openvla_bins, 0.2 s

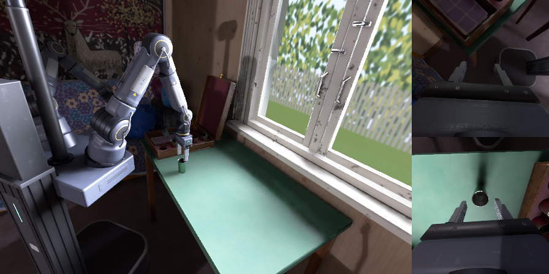R -121 95 1062, -6 89 44, -55 -40 73, 64. L -520 -102 1328, 49 85 20, -34 40 -85, 64. Base. Camera 669, 6 -89 -45

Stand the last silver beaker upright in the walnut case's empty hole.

127 135 131 128 128 128 146 128 128 128 128 128 128 149 128 128 128
